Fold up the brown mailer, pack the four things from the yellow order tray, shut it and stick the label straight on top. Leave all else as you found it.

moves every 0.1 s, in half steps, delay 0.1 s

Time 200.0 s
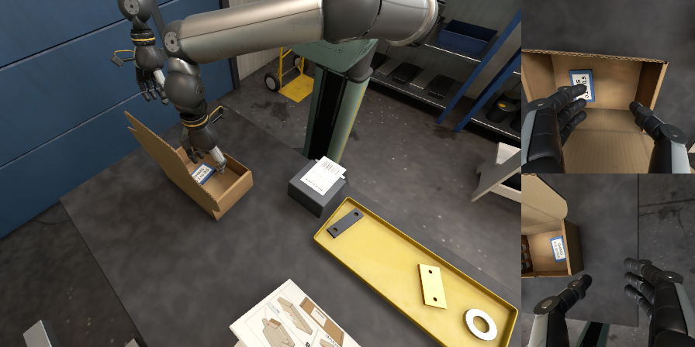C555 R415613404495595469426517566047t500467644i523531646m500532647r477531646e429537500 L460629351499600500575500434063t500541645i523460646m500460646r477460647e534541357

L613500410e593486440
L614502416501498498500e593494447
L620504418500494497500e596498453
L623510428498490499500e600504458
L629514432500484500500e609510462
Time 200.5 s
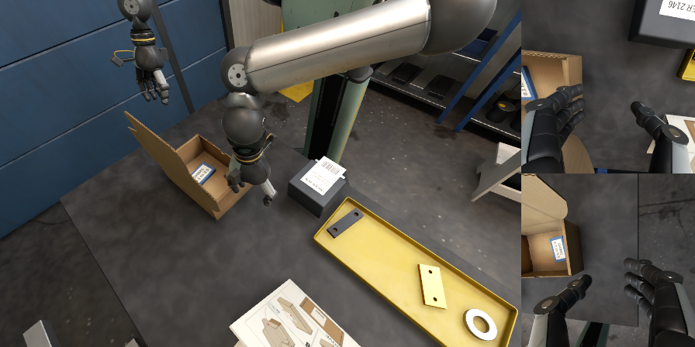C555 R415613404495595469426517566047t500467644i523531646m500532647r477531646e429537500 L494629324500600500577500436067t500543645i523459646m500459646r477459646e563538340

L634516436500482500500e610512471
L632514442500482500500
L631514444501482498500
L632516442501482498500
L629516442498482499500e590520501
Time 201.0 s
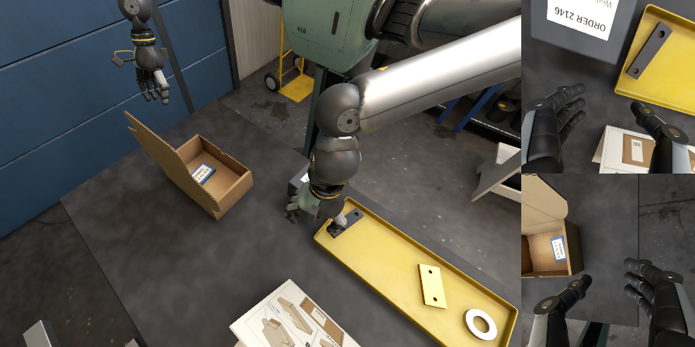C555 R416613404495595469426517566047t500467644i523531646m500532647r477531646e429537500 L530634306499600500587501450067t500543645i523459646m500459646r477458646e595541332

L631516444498482499500e585520507
L632516442500482500500e583526510
L631516444500482500500e572528512
L632516442500480497500
L628514444500482497500
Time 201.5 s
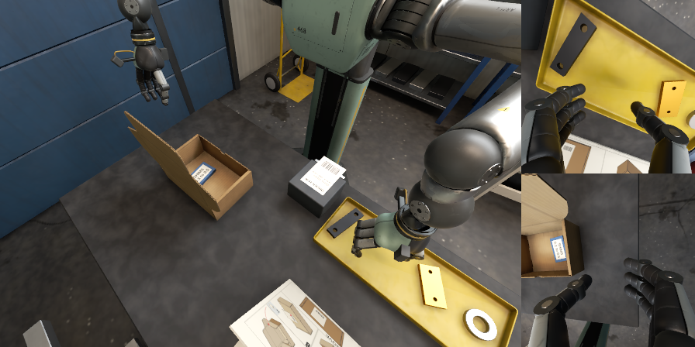C555 R416613404495595469426517566047t500467644i523531646m500532647r477531646e429537500 L566639290499600500594501466067t500543645i523459646m500459646r477458646e621548334

L632514442498482499500
L618514447498484499500
L574508468498490499500
L524500491498496499500
hold
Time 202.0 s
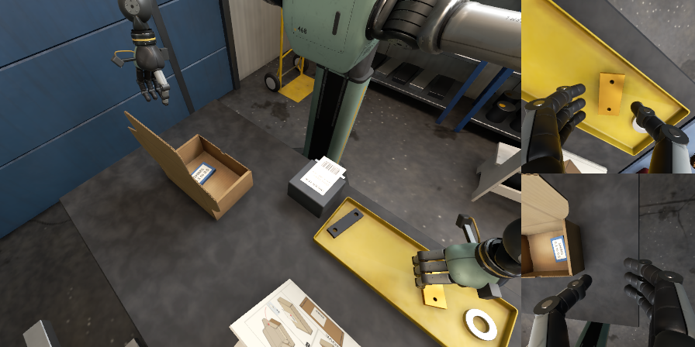C555 R416613404495595469426517566047t500467644i523531646m500532647r477531646e429537500 L593643277499600500598501479067t500543645i523459646m500459646r477458646e632556337

hold
hold
hold
L501522498500502500500
L499544494500504500500e484520488
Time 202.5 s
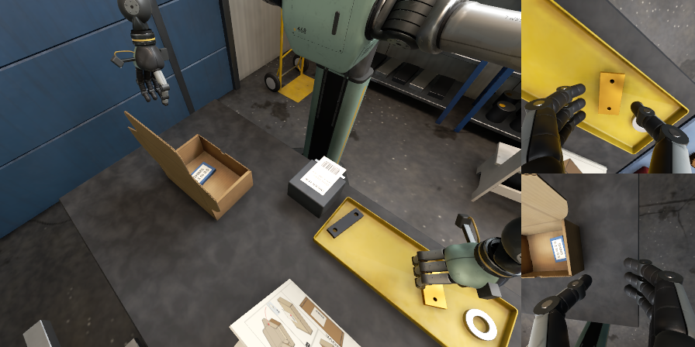C555 R416613404495595470426517566047t500467644i523531646m500532647r477531646e429537500 L593643276500600500598500479067t500543645i523459646m500459646r477458646e632556337

L500546497e488528489
L500532500e490516493
L500522503
L499514504
L501508506
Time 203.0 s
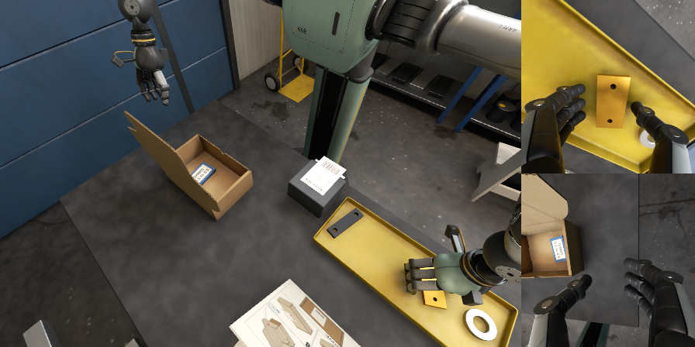C555 R416613404495595470426517566047t500467644i523531646m500532647r477531646e429537500 L593653275500600500597500477066t500543645i523459646m500459646r477459646e631560335

hold
Li500498501
Lm500498501r500498501
Lt500498501i500501501m500502501r500502501
Lt500495500i500505500m500505500r500505500
Li500505500m500505500
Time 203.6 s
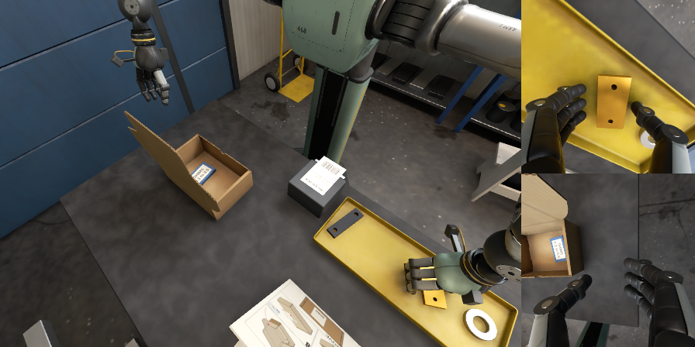C555 R416613404495595469426517566047t500467644i523531646m500532647r477531646e429537499 L593653275499600500597501478066t500543645i523460646m500460647r477460647e631561336

Li500505500m500505500r500505500
Lt500495500i500505500m500505500r500505500
Lt500495500m500505500r500505500
Lt500495500i500505500m500505500r500505500
Lt500501500i500505500m500505500r500505500
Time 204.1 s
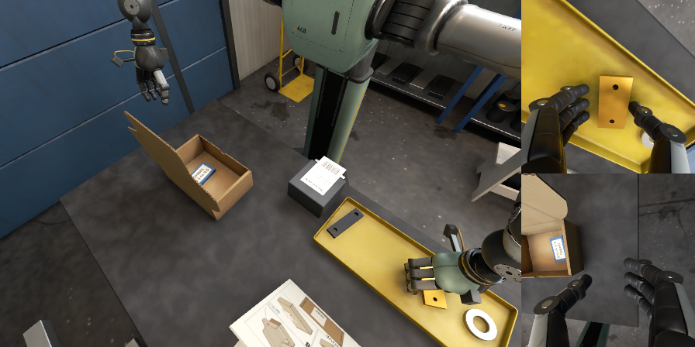C555 R416613404495595469426517566047t500467644i523531646m500532647r477531646e429537500 L592653275499600500597501477057t500539645i523464646m500465646r477465646e631561336

Lt500501500m500505500r500505500
Li500505500m500505500r500505500
Lr500505500
Li500505500m500505500r500505500
Lr500505500
Li500504500m500505500r500505500
Li500504500r500505500
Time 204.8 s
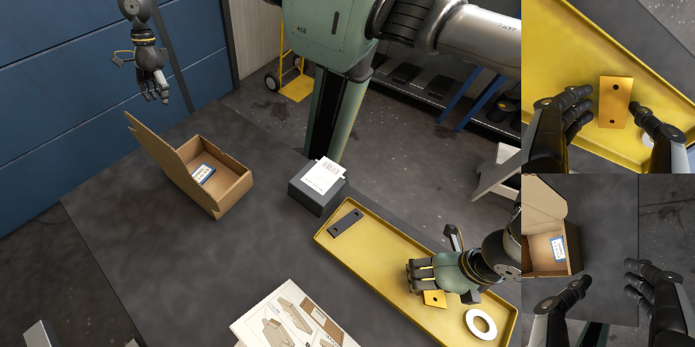C555 R416613404495595469426517566047t500467644i523531646m500532647r477531646e429537499 L592653275499600500597501477052t500540645i523469646m500470646r477471646e631561336

Li500504500m500504500r500504500
Li500504500m500504500r500504500
Li500504500m500504500r500504500
Li500504500m500504500r500504500
Li500504500m500504500r500504500
Li500504500m500504500r500504500
Li500504500m500504500r500499500
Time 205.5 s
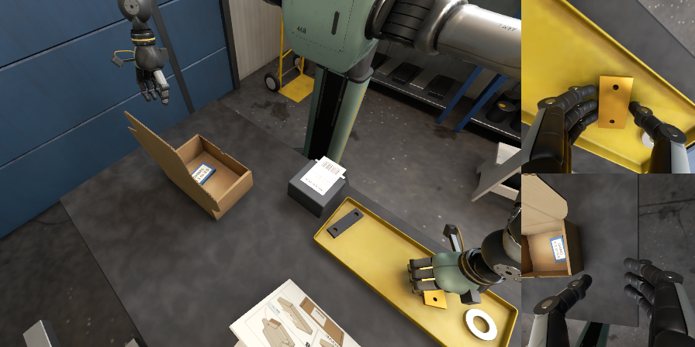C555 R416613404495595469426517566047t500467644i523531646m500532647r477531646e429537499 L592653275499600500597501477045t500540645i523475646m500477646r477479646e631561335

Li500504500m500504500
Li500504500m500504500
Lm500499500
Li500504500
Lt500495500i500501500m500501500r500501500
Lt500488498i500505499m500506499r500505499
Lt500480496i500508498m500510498r500509498
Lt500480496i500510497m500510497r500510497
L506506502i500511497m500511497r500511497
L506502502t500481496m500512497
L506496502
L505490504
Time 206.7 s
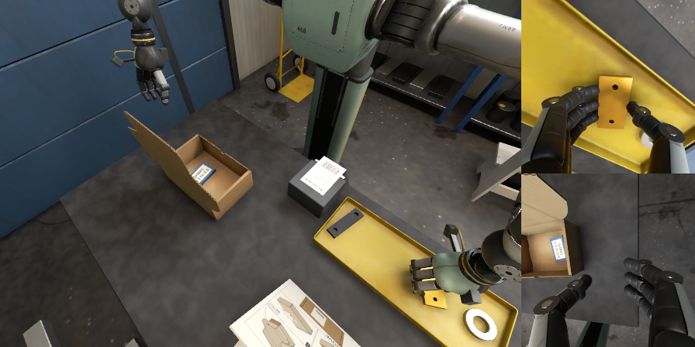C555 R416613404495595469426517566047t500467644i523531646m500532647r477531646e429537499 L592653275499600500597501477039t500537644i523479646m500479646r477480646e631561335

L502482504
L500472503
L498466503
L498472503
hold
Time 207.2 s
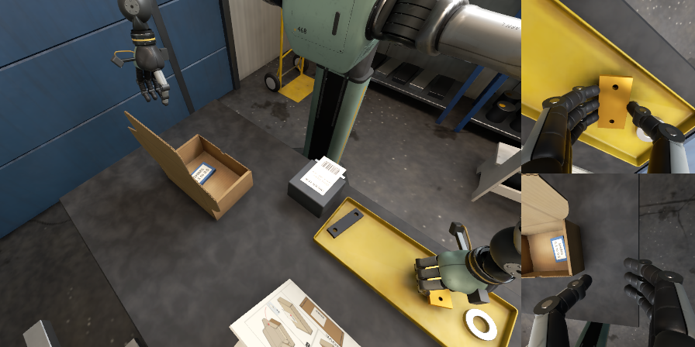C555 R416613404495595470426517566047t500467644i523531646m500532647r477531646e429537500 L593649275500600500597500478039t500537645i523479646m500480646r477480646e632560336

hold
hold
L479460514494504505500
L454426528488506509500
L423434542490510507500
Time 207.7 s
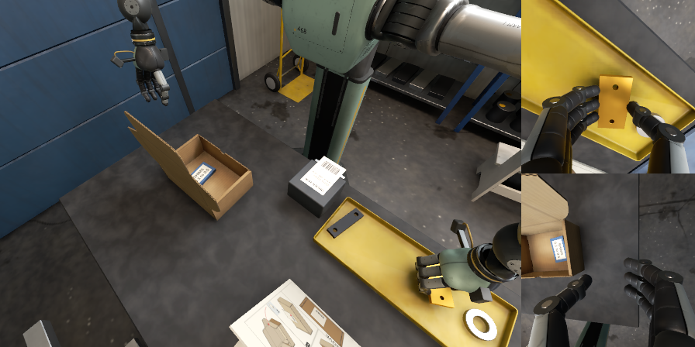C555 R416613403495595470426517566047t500467644i523531646m500532647r477531646e429537500 L591645276498600498597502476039t500537645i523479646m500480646r477480646e633559337

L396460554496514502500
L382478556501516498500e441462478
L376484557502516497500e428460476
L377486560501516498500e420464477
L377484562503518500500e413468479
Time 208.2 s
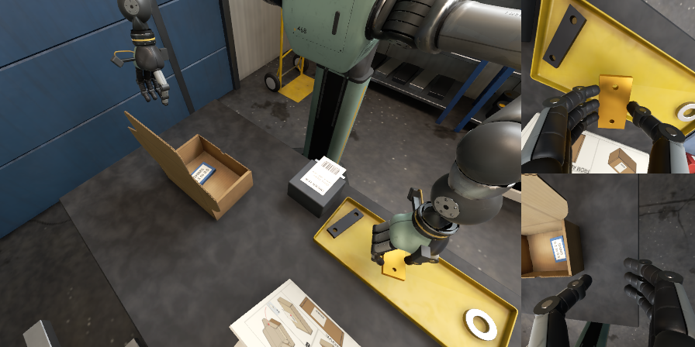C555 R415613404495595470426517566047t500467644i523531646m500532647r477531646e429537499 L563635289496600495593502464039t500537645i523479646m500480646r477480646e626552335

L381482560501518498500e403470482
L378482561501516498500e395472486
L376484561503516500500e388466495
L375484558503518500500e382460506
L378482558501518498500e378470512
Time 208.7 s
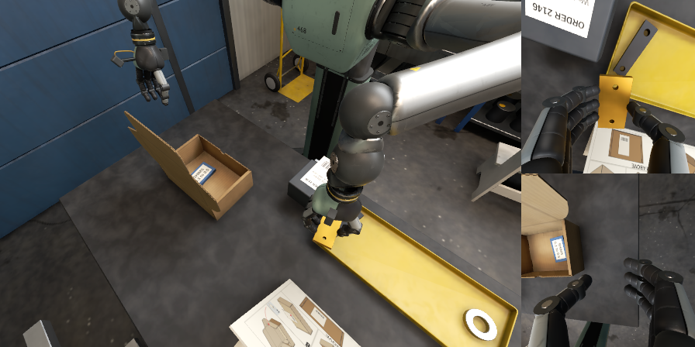C555 R416613404495595470426517566047t500467644i523531646m500532647r477531646e429537500 L530632306497600498586501450039t500537645i523479646m500480646r477480646e600543331

L377482560501516498500e375482518
L378484561501516498500e375490526
L380486562501516498500e378494535
L385488568501512498500e383500542
L392490573500506500500e390496552
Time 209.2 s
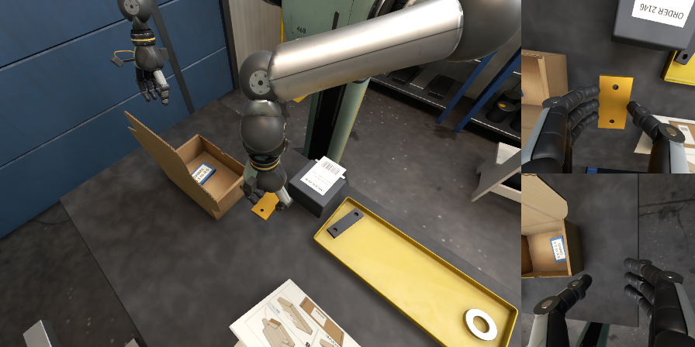C555 R415613404495595469426517566047t500467644i523531646m500532647r477531646e429537500 L495628323500600499577500436039t500537645i523479646m500480646r477480646e567538338

L391494580e392494563
L398504578e399508564
L410526569e406530557
L426554554e421548548
L456584532e443566525
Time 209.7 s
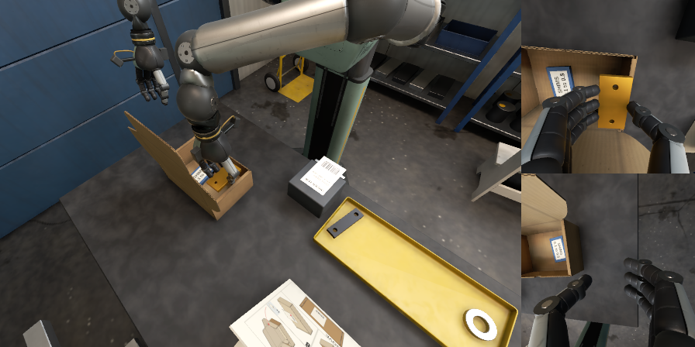C555 R415613404495595469426517566047t500467644i523531646m500532647r477531646e429537500 L466630344501600500575499434039t500537645i523479646m500480646r477480646e539540354

L483598512
L499582502
L506558499
L506524499
hold
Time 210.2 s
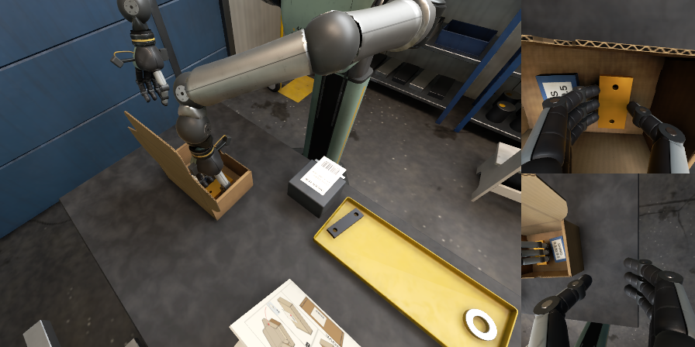C555 R415613404495595469426517566047t500467644i523531646m500532647r477531646e429537500 L459651348500600500575500434039t500537645i523479646m500480646r477480646e530555356

hold
hold
Lt500485497i500507498m500508498r500507498
L504496501t500495499i500503499m500503499r500502499
L504492501t500501500i500499500m500499500r500499500
L504478501
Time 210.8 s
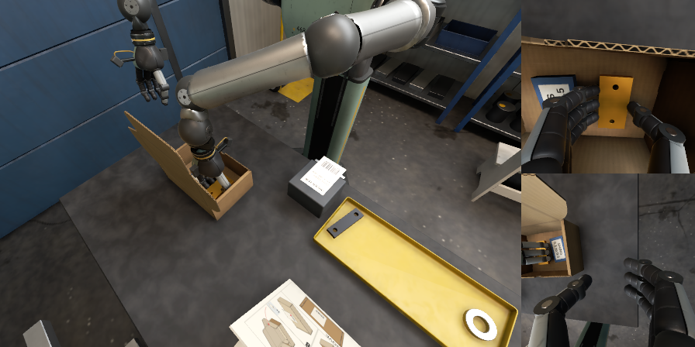C555 R415613404495595469426517566047t500467644i523531646m500532647r477531646e429537500 L459653348500600500575500434040t500538645i523479646m500480646r477480646e531555356

L510432497i500499500m500499500r500499500
L520394493t500502500i500496500m500496500r500496500
L544394478t500506500i500489500m500489500r500489500
L570422460t500509500i500484500m500484500r500484500
L590454438t500511500i500484500m500483500r500483500e575462457
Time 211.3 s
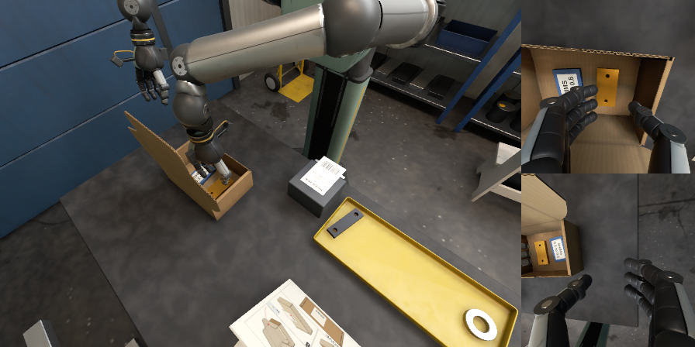C555 R415613404495595469426517566047t500467644i523531646m500532647r477531646e429537500 L464635346500600499575500434047t500540645i523475646m500475646r477475646e537544353

L601482423t500512500i500485500m500485500r500485500e584478453
L607496418501496498500i500490500m500489500r500489500e588494451
L611504421501492498500t500505500i500494500m500494500r500494500e589500455
L617508426500484500500t500501500e594504459
L618510431500476500500t500499500e597508465
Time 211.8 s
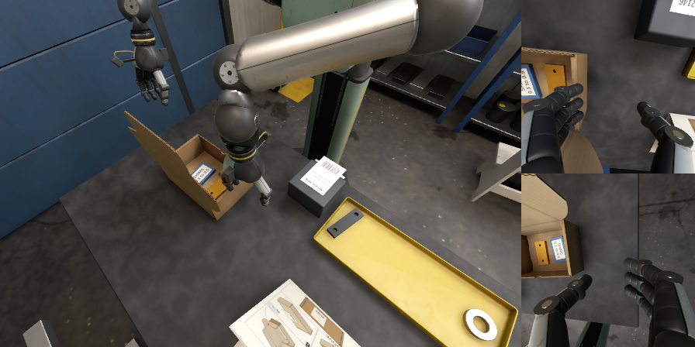C555 R415613404495595469426517566047t500467644i523531646m500532647r477531646e429537500 L491629325500600500577500437081t500553645i523455646m500455647r477455647e562538340

L619512432501472498500t500498500e592516472
L621512434500470500500t500497500e590516478
L621512434500470500500t500497500e589516485
L617512436500472500500t500496500e580518491
L620512435498470499500e578522494
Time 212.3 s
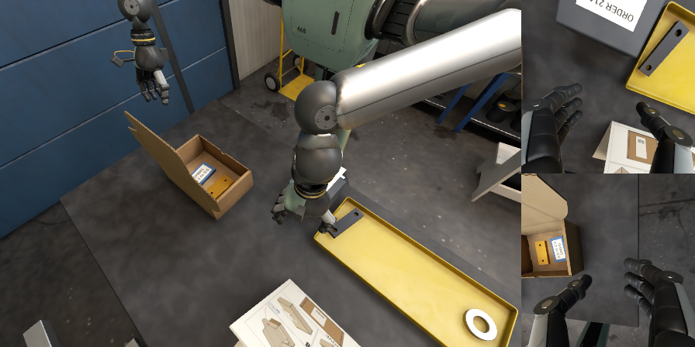C555 R416613404495595469426517566047t500467644i523531646m500532647r477531646e429537500 L523633306499600500591501458079t500551645i523454646m500454647r477454646e590541332

L620512435498470499500e574522498
L621512434500470500500e564520501
L620512435501470498500
L617510438500472497500
L617510436498470499500
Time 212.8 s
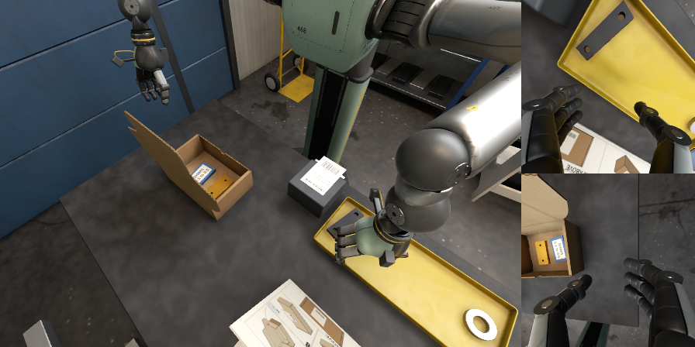C555 R416613404495595469426517566047t500467644i523531646m500532647r477531646e429537500 L555636287499600501599501486077t500549645i523454646m500454647r477454646e612547332

L617512436498470499500
L621512436498470499500e519516502
L620512435498470499500e504514498
L617510436498472499500e487522490
L609510440498474499500e471526485
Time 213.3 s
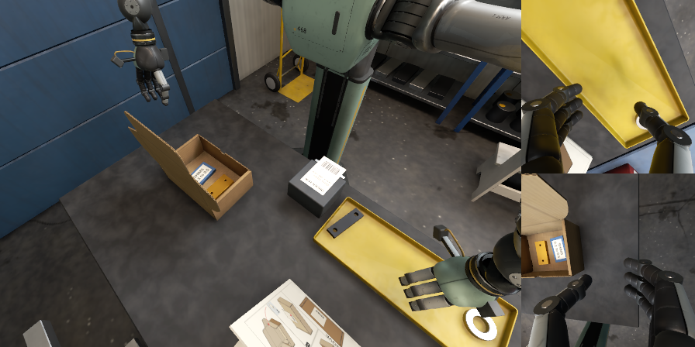C555 R416613404495595469426517566047t500467644i523531646m500532647r477531646e429537500 L588640268500600500599500514077t500549645i523454646m500454647r477454646e620552333

L598510447500474500500e452530481
L569504465498482499500e451530482
L531498483e470518490
L506496499498498499500
hold
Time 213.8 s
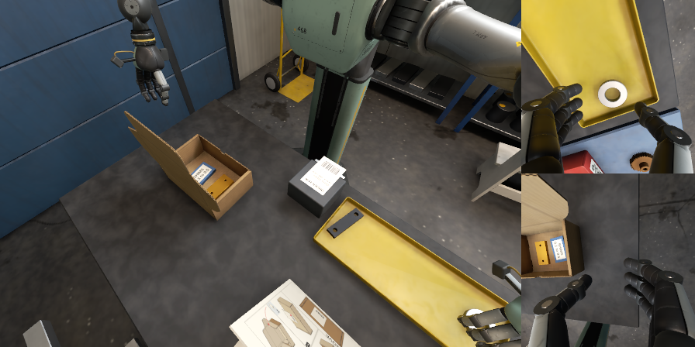C555 R416613404495595470426517566047t500467644i523531646m500532647r477531646e429537500 L609643255499600500595500532077t500549645i523454646m500454647r477454646e612559329

hold
L500514503
L501536498
L502544497
L500538500
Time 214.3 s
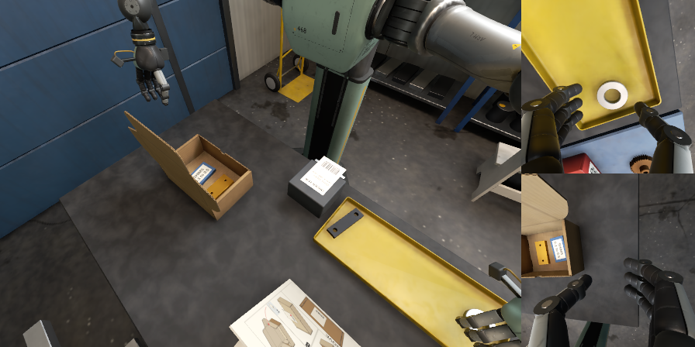C555 R416613404495595469426517566047t500467644i523531646m500532647r477531646e429537500 L609646255500600500595500532077t500548645i523454646m500454647r477454646e611561329

L499526504
L501516506
L501510506
hold
hold
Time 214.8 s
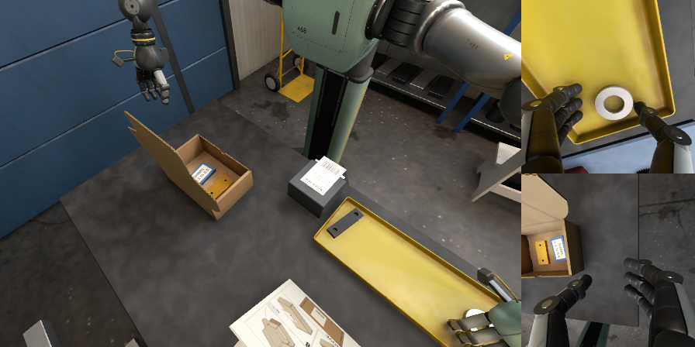C555 R416613404495595469426517566047t500467644i523531646m500532647r477531646e429537500 L609653254499600499595501532077t500549645i523454646m500454646r477454646e611565328

Li500501500m500501500r500501500
Lt500496500i500504500m500504500r500504500
Lt500495500i500506500m500505500r500505500
Lm500506500r500506500
Lt500501500i500506500
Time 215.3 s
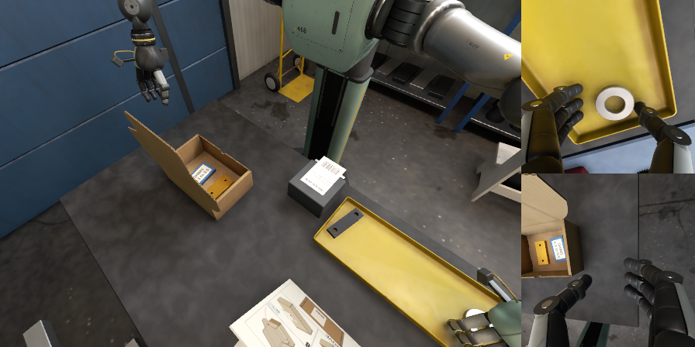C555 R416613404495595469426517566047t500467644i523531646m500532647r477531646e429537499 L609653254499600499595501532074t500548645i523456646m500455646r477456646e611565328

Li500506501m500505501r500505501
Lm500505501r500505501
Li500505500m500505500r500505500
Li500505500m500505500r500505500
Li500505500m500505500r500505500
Li500505500m500505500r500505500
Li500505500m500505500r500505500
Li500505500m500505500r500505500
Li500505500m500505500r500505500
Lr500505500
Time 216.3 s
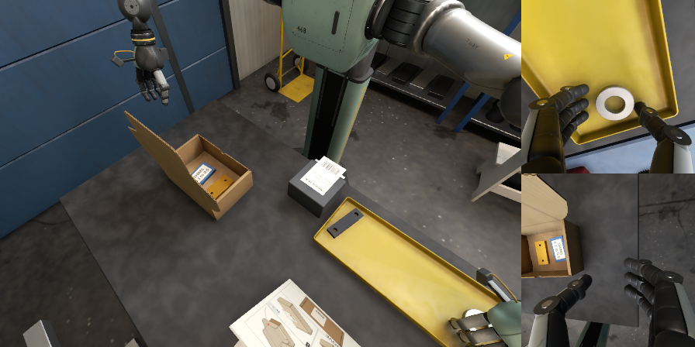C555 R416613404495595469426517566047t500467644i523531646m500532647r477531646e429537500 L609653254498600499595502532066t500548645i523465646m500464646r477464646e611565329

Li500505500m500505500r500505500
Lr500505500
Li500504500m500505500
Li500504500r500505500
Li500504500m500505500
Li500504500r500505500
Li500504500m500504500
Li500504500m500504500r500505500
Li500504500m500504500
Li500504500m500504500r500504500
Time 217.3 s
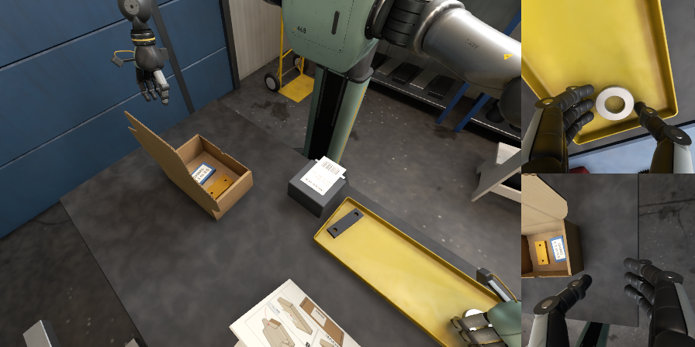C555 R416613404495595469426517566047t500467644i523531646m500532647r477531646e429537500 L609653254499600499595502532059t500548645i523471646m500471646r477472646e611565329

Li500504500m500504500r500504500
Li500504500m500504500r500504500
Li500504500m500504500r500504500
Li500504500m500504500r500504500
Li500504500r500504500
Li500504500m500501500r500504500
Li500504500m500499500r500504500
Lr500504500
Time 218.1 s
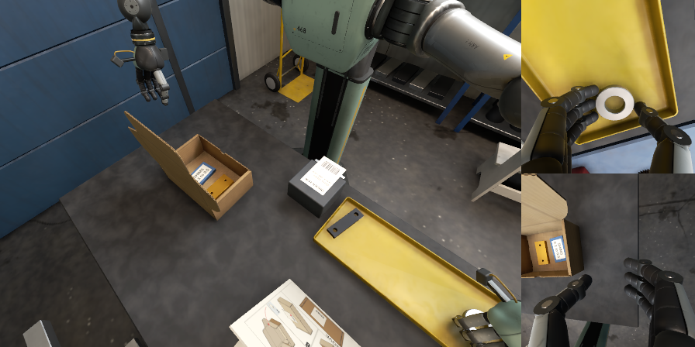C555 R416613404495595469426517566047t500467644i523531646m500532647r477531646e429537500 L609653254499600499595501532056t500548645i523478646m500474646r477479646e611565328

Li500504501r500504501
Lm500499501
Lr500504500
Li500505500r500505500
Li500501500r500505500
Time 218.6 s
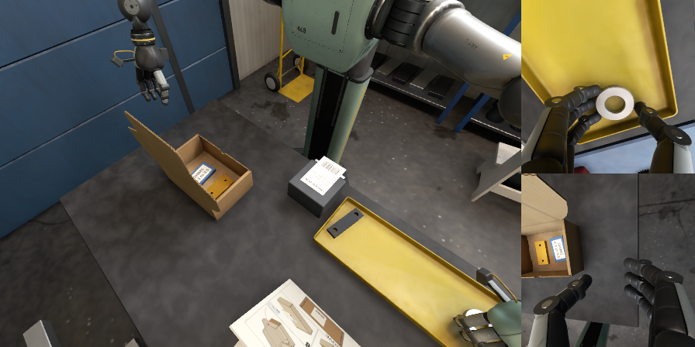C555 R415613404495595469426517566047t500467644i523531646m500532647r477531646e429537500 L609653254499600500595501532058t500548645i523481647m500472647r477484647e611565328

Lt500499500r500500499
Lt500490500i500504499m500504499r500503499
Lt500482499i500508498m500508498r500506498
Lt500478498i500510497m500511498r500509497
Li500511497r500511496
L505504504t500480497i500513496m500510498r500512496
L505498504
